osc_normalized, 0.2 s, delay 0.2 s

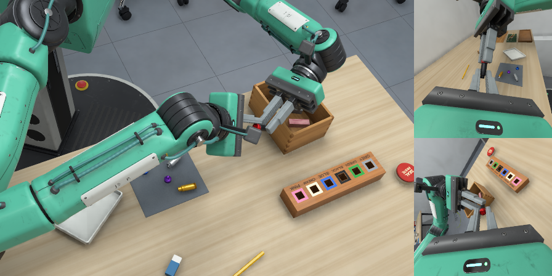R 522 -295 193, 57 53 -62, 16 -82 -55, 15. L 547 -266 172, -43 -86 -27, -80 50 -32, 13. Camera 472 -858 976, -4 55 -84, 97 20 9

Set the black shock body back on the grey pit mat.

[0.000, 0.000, 0.000, -0.112, -0.097, 0.114, 1.00, 0.000, 0.000, 0.000, 0.000, 0.000, 0.000, 1.00]
